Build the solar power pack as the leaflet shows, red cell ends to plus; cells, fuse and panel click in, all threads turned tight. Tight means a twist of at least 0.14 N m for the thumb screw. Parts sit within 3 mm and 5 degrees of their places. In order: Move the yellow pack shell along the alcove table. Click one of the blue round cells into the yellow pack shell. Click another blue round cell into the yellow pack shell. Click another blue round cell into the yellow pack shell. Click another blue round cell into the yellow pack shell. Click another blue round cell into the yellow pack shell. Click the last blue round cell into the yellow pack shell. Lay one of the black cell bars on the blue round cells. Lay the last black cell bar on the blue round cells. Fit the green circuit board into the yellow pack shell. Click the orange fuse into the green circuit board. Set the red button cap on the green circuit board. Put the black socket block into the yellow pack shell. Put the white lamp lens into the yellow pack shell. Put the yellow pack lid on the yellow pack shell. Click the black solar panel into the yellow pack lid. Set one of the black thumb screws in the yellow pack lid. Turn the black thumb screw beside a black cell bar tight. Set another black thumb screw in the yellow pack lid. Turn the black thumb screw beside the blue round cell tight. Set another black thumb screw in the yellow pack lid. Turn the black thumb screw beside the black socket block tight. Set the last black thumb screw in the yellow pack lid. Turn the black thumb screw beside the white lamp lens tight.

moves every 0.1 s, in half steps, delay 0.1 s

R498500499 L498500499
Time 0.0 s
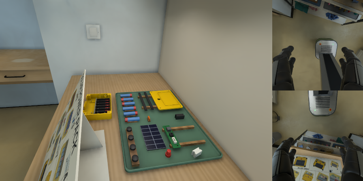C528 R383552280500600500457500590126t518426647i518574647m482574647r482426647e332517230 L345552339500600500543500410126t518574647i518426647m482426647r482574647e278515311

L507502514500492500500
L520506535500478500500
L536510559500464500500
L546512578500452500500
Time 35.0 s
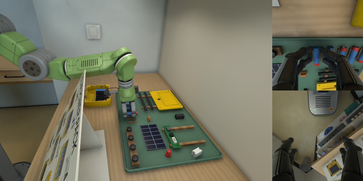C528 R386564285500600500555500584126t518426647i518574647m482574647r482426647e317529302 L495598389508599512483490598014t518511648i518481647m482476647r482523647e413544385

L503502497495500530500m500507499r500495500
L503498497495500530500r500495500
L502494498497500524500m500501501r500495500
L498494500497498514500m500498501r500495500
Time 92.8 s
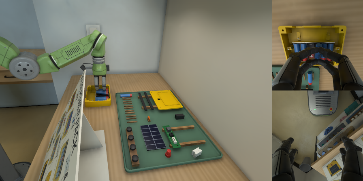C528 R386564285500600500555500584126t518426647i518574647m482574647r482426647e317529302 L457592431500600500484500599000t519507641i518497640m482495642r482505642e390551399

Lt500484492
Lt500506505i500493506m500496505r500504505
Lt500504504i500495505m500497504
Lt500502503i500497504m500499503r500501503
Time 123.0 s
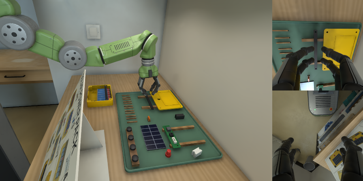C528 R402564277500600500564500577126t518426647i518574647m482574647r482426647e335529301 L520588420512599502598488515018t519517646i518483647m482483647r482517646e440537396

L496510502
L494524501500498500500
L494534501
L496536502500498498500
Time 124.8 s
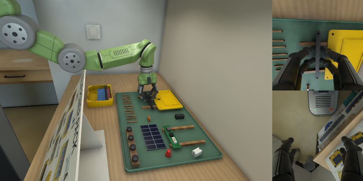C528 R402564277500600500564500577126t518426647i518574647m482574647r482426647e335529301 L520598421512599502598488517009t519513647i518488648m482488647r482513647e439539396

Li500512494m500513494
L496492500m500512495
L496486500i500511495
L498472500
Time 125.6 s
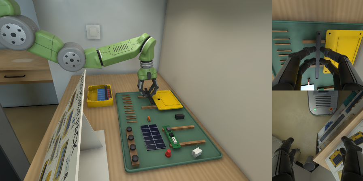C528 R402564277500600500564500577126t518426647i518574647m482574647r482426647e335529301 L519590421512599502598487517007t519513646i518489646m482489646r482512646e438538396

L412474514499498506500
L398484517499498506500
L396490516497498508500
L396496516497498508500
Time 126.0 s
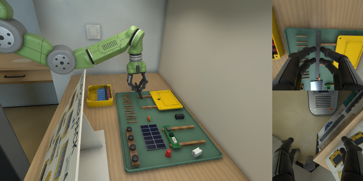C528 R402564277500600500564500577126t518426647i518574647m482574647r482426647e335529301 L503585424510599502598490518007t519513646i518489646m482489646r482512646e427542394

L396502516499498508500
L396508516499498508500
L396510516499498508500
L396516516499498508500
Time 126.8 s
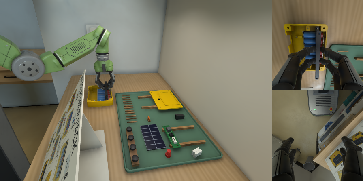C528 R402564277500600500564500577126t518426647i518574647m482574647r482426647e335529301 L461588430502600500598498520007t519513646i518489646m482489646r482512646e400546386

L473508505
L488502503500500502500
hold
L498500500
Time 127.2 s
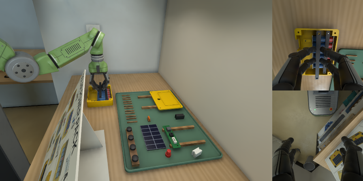C528 R402564277500600500564500577126t518426647i518574647m482574647r482426647e335529301 L455590431501600500598499521007t519513646i518489646m482489646r482512646e396546384

hold
hold
hold
hold
L498510500500498500500
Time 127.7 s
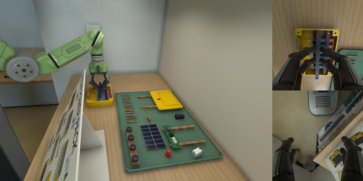C528 R402564277500600500564500577126t518426647i518574647m482574647r482426647e335529301 L455590431500600500598500521007t519513646i518489646m482489646r482512646e397546384

L496522498498496498500
L496524498
L498518500
hold
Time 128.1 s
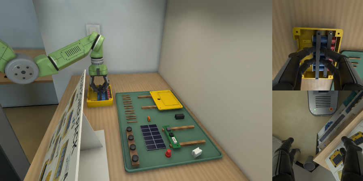C528 R402564277500600500564500577126t518426647i518574647m482574647r482426647e335529301 L455594431501600499597499523007t519513646i518489646m482489646r482512646e396548384

L498504500
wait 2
Lt500496498i500505498m500506498r500493497
Lt500499500i500501500m500501500r500499500
Lt500501500i500499500m500499500r500501500
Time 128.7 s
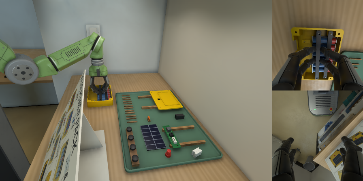C528 R402564277500600500564500577126t518426647i518574647m482574647r482426647e335529301 L455595431501600500597499523007t519513646i518489646m482489646r482512646e396549384

Lt500502500i500498500m500498500r500501500
Lt500502500i500497500m500498500r500502500
Li500498500m500498500
Li500498500
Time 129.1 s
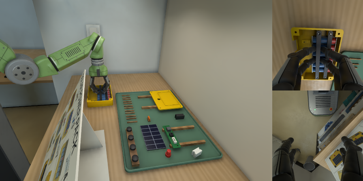C528 R402564277500600500564500577126t518426647i518574647m482574647r482426647e335529301 L455595431501600499597499523011t519515646i518488646m482488646r482515647e396549384

Lt500502500m500498500
L498494500i500498501
L498480500m500498500
L498470500t500500501i500498500m500498500
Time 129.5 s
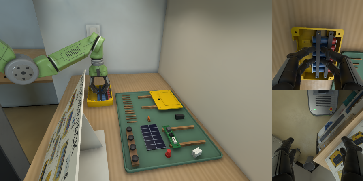C528 R402564277500600500564500577126t518426647i518574647m482574647r482426647e335529301 L455595431501600499597499523013t519516646i518486646m482486646r482515647e396548384

L498466500i500498500
L498472500r500501500
L498482500
L498490500
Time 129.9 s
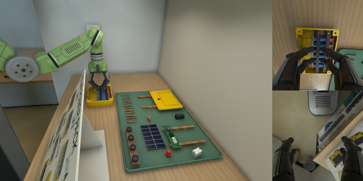C528 R402564277500600500564500577126t518426647i518574647m482574647r482426647e335529301 L455589431501600499597499523016t519516647i518484646m482484646r482516647e396546384

hold
hold
hold
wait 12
L520496484502510500500t500505500i500495501m500495501r500505500
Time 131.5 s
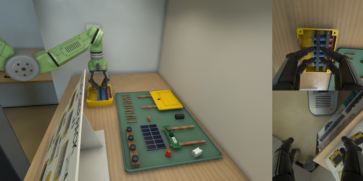C528 R402564277500600500564500577126t518426647i518574647m482574647r482426647e335529301 L455588431501600499597499523016t519516647i518484646m482484646r482516647e397545384

L546492467502522500500t500511500i500489501m500489501r500510500
L574490454502534500500t500515500i500484500m500484500r500515500
L590490450502540500500t500517500i500482500m500482500r500518500
L600490451502542500500t500518500i500481500m500481500r500519500
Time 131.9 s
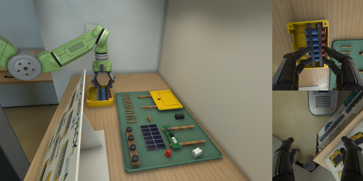C528 R402564277500600500564500577126t518426647i518574647m482574647r482426647e335529301 L464587425500600501600500508035t519526647i518475647m482475647r482525647e401545386

L604490455500542498500t500518500i500481500m500481500r500519500
L603490459500542498500t500518500i500481500m500481500r500519500
L603492461500544498500t500518500i500481500m500481500r500519500
L605494463500544496500t500518499i500482499m500481499r500519499
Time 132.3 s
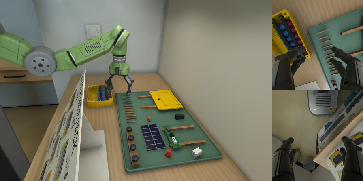C528 R402564277500600500564500577126t518426647i518574647m482574647r482426647e335529301 L483585417500600502598501482074t519546647i518455647m482456647r482544647e416541389

L605494461500542496500t500516499i500482499m500482499r500518499
L603496457502542496500t500512500i500485499m500485499r500515499
L600498453502542496500r500509500
L595500444500544496500t500505500
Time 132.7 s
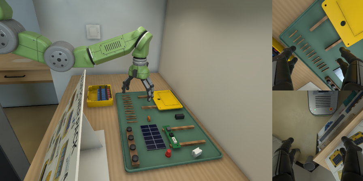C528 R402564277500600500564500577126t518426647i518574647m482574647r482426647e335529301 L508585407500600503586501449124t519570647i518430646m482430646r482570646e434536389

L590500438501544494500t500502500
L581502427501542494500
L572504417501542494500
L559506408501544494500
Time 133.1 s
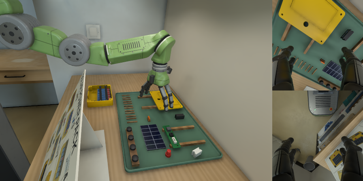C528 R402564277500600500564500577126t518426647i518574647m482574647r482426647e334529301 L528586394502600503566501425126t519574647i518426646m482426646r482574647e450528385

L545508400500544496500
L530510395500542496500
L520508394498540496500
L510506411498534496500
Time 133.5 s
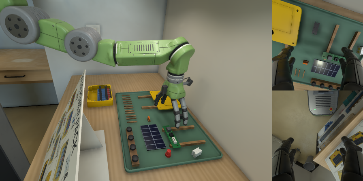C528 R402564277500600500564500577126t518426647i518574647m482574647r482426647e334529301 L538587376504600503542502409126t519574647i518426646m482426646r482574647e458521376

L504504430498528496500
L499504456498518498500
L497500473498510498500
L497498488
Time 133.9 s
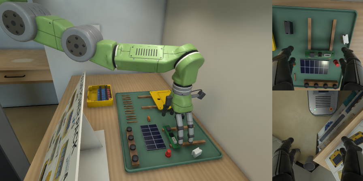C528 R402564277500600500564500577126t518426647i518574647m482574647r482426647e334529301 L540589358506600502519501402126t519574647i518426646m482426646r482574647e460519369

hold
L498498502500500500500
hold
hold
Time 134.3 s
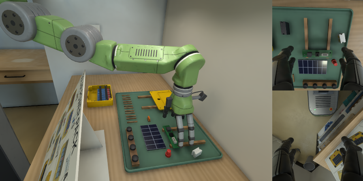C528 R402564277500600500564500577126t518426647i518574647m482574647r482426647e334529301 L540589356507600501517500402126t519574647i518426646m482426646r482574647e460519368

Lt500508496i500493497m500505500r500497500
Lt500519489i500482491
Lt500523485i500479488m500504500r500496500
Li500480486
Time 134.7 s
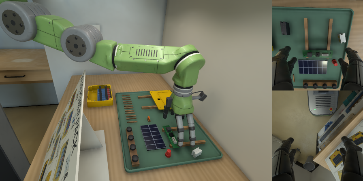C528 R402564277500600500564500577126t518426647i518574647m482574647r482426647e334529301 L540589357507600501517500402126t519586640i518415641m482431646r482571647e460519368

Li500485489
hold
hold
hold
hold
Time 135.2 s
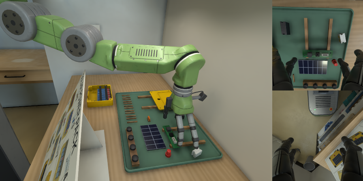C528 R402564277500600500564500577126t518426647i518574647m482574647r482426647e334529301 L540589357507600501517500402126t519598631i518396628m482431646r482569647e460519368

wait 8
L498510500
L498522500
L498530500
L498532500
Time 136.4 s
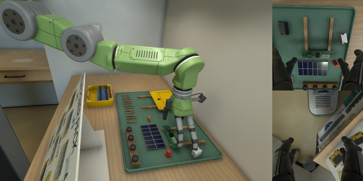C528 R402564277500600500564500577126t518426647i518574647m482574647r482426647e334529301 L541592357506600501517500402126t519598631i518396628m482431646r482569647e461519368

L498526502
L496518502
L496508500
hold
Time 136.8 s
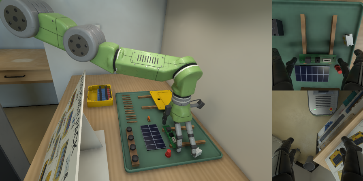C528 R402564277500600500564500577126t518426647i518574647m482574647r482426647e334529301 L541598357506600501517500402126t519598631i518396628m482431646r482569647e462519368

hold
hold
Lm500511502r500491501
hold
Lm500510501r500491501
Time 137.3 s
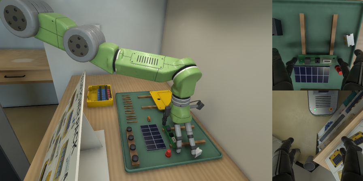C528 R402564277500600500564500577126t518426647i518574647m482574647r482426647e334529301 L541598357507600501517500402126t519598631i518396628m482433647r482567647e462519368

Lm500509500r500491500
Lm500510500r500489501
Lm500513501r500489501
Lm500517501
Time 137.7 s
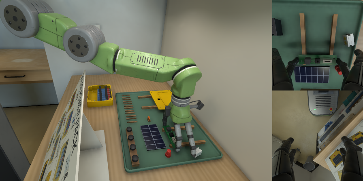C528 R402564277500600500564500577126t518426647i518574647m482574647r482426647e334529301 L541598357507600501517500402126t519598631i518396628m482439647r482562647e462519368

Lm500518501
hold
hold
L496482502
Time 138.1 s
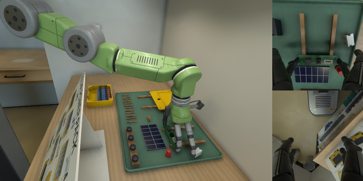C528 R402564277500600500564500577126t518426647i518574647m482574647r482426647e334529301 L541598357507600501517500402126t519598631i518396628m482442646r482564646e462519368

L496466502
L498454502
L495448508500494500500
L490448535500474500500
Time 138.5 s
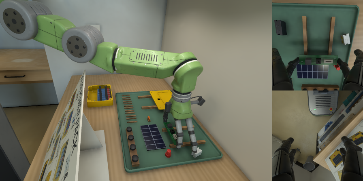C528 R402564277500600500564500577126t518426647i518574647m482574647r482426647e334529301 L541593357507600501517500402126t519598631i518396628m482442646r482564646e460520368

L485456565500452500500
L476464586500436500500
L469466595500428502500
L461470596500424502500
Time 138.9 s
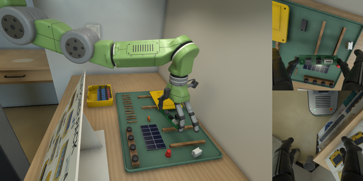C528 R402564277500600500564500577126t518426647i518574647m482574647r482426647e334529301 L538584368507600503546499411126t519598631i518396628m482444647r482563646e456522374

L452474591502424502500
L440480586502424502500
L431484581502424502500
L420490571502426502500
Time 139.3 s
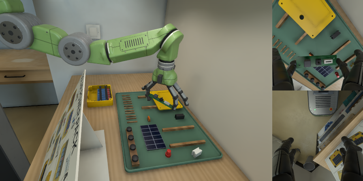C528 R402564277500600500564500577126t518426647i518574647m482574647r482426647e334529301 L529578388505600506586499448126t519598631i518396628m482448647r482562647e449527382

L410496562500426502500
L406502552500424502500
L400508545502424502500
L397512539502424504500
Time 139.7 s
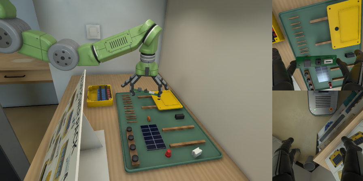C528 R402564277500600500564500577126t518426647i518574647m482574647r482426647e335529301 L511577401502600507600498500126t519598631i518396628m482448647r482562647e436535386

L396516533500424504500
L398518529500424502500
L396522527500426502500
L394524526500426504500
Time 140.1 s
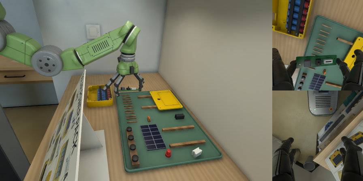C528 R402564277500600500564500577126t518426647i518574647m482574647r482426647e335529301 L490580408498600506585498553126t519598631i518396628m482448647r482562647e419541387

L394524526500424504500
L396526529500424502500
L398528531500424502500
L399528535500424504500
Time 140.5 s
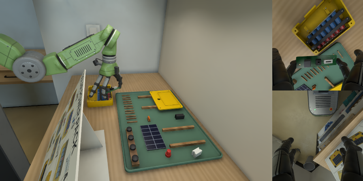C528 R402564277500600500564500577126t518426647i518574647m482574647r482426647e335529301 L468585414495600504545499589126t519598631i518396628m482448647r482562647e403547385

L403526539500428504500
L420524535500438502500
L438518529500452502500
L460512520500470502500
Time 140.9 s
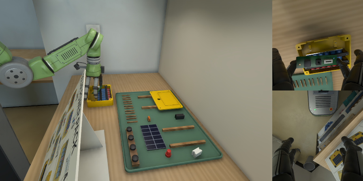C528 R402564277500600500564500577126t518426647i518574647m482574647r482426647e335529301 L449590421494600500495500600126t519598631i518396628m482448647r482562647e392551380

L477508511500482502500
L489504505
hold
hold
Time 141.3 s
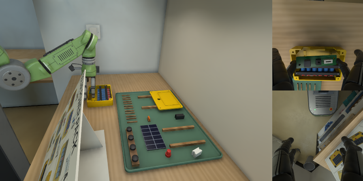C528 R402564277500600500564500577126t518426647i518574647m482574647r482426647e335529301 L443592424494600498480500598126t519598631i518396628m482448647r482562647e390552379

hold
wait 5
L498500502
hold
hold
